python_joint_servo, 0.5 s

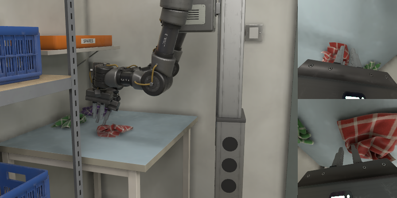R joints 17 9 -37 78 -35 -57 -20, 492 -57 826, 30 26 -92, -95 2 -31, 24. L joints 10 -7 -11 90 -50 -92 -28, 456 75 884, 14 -8 -99, 99 0 14, 20. Torso joints 945. Base. Camera -78 1489 1236, 21 -96 -18, -98 -21 -1
right.servo_j([0.291, 0.153, -0.644, 1.364, -0.602, -1.002, -0.343])
right.gripper.move(0.024)
left.servo_j([0.166, -0.118, -0.198, 1.565, -0.875, -1.607, -0.496])
left.gripper.move(0.020)
torso.move(0.945)
base.move(0.000, 0.000, 0.000)

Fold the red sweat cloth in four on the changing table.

right.servo_j([0.097, 0.138, -0.399, 1.701, -0.764, -1.137, -0.084])
left.servo_j([0.158, -0.097, -0.275, 1.535, -0.825, -1.593, -0.424])
